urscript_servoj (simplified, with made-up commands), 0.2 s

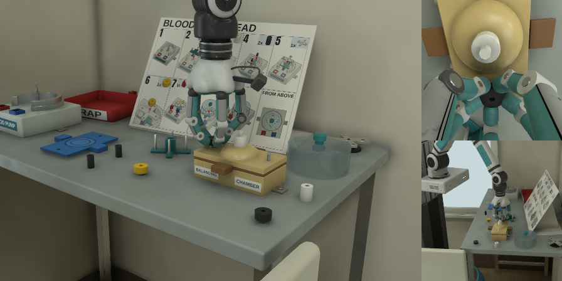R joints 13 34 111 0 34 -150, 542 -111 72, 1 0 -100, -73 68 -1, 19, tips 0 -16 146, 16 -6 146, 10 14 146, -12 14 146, -17 -5 146. Torso joints 737. Base. Camera 2 -778 337, 59 75 -30, 79 -62 2
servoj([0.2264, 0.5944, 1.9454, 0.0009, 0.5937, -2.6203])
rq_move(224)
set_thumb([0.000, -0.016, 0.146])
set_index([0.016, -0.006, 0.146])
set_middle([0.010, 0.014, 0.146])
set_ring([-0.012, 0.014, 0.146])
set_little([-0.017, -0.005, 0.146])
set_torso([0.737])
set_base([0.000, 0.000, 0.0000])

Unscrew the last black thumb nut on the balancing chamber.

servoj([0.2235, 0.5921, 1.9456, 0.0042, 0.5978, -2.9216])
rq_move(248)
set_thumb([0.000, -0.007, 0.140])
set_index([0.003, 0.000, 0.138])
set_middle([0.002, 0.003, 0.138])
set_ring([-0.003, 0.004, 0.138])
set_little([-0.004, -0.001, 0.138])
set_base([0.000, 0.000, 0.0002])
